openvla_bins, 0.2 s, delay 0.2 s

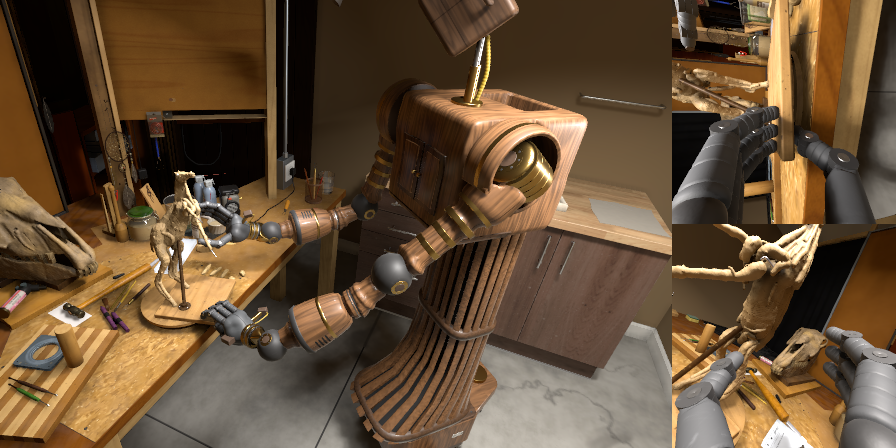R -407 4 1211, -81 -11 -58, -22 -85 47, 96, tips 0 -57 145, 23 55 147, 0 56 147, -23 55 147. L -344 260 1115, -81 -17 57, 9 91 40, 10, tips 0 14 144, 23 -13 147, 0 -13 147, -23 -13 147. Camera 844, 7 -86 -50

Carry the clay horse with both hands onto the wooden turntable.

126 130 148 176 145 132 135 128 131 128 128 122 128 128 121 128 128 123 128 128 128 128 128 128 128 39 128 131 128 128 125 128 128 125 128 128 125 128
